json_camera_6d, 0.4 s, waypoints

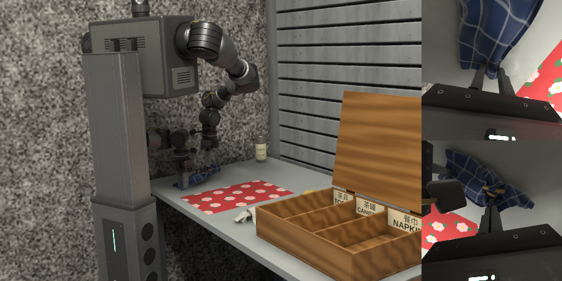R -11 103 2180, -3 97 23, 27 -22 94, 2. L -120 192 2122, 5 98 21, 63 13 -76, 28. Base. Camera 639, -6 -98 -21
{"right": {"position": [-0.011, 0.103, 2.180], "rotation": [-0.961, -0.092, 0.261, 0.275, -0.217, 0.937], "gripper": 0.002}, "left": {"position": [-0.120, 0.192, 2.122], "rotation": [0.773, -0.172, 0.611, 0.632, 0.127, -0.764], "gripper": 0.028}, "base": [0.000, 0.000, 0.000]}

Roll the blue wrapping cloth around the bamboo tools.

{"right": {"position": [-0.011, 0.103, 2.180], "rotation": [-0.961, -0.092, 0.261, 0.275, -0.217, 0.937], "gripper": 0.000}, "left": {"position": [-0.120, 0.199, 2.123], "rotation": [0.773, -0.173, 0.610, 0.632, 0.126, -0.765], "gripper": 0.028}, "base": [0.000, 0.000, 0.000]}
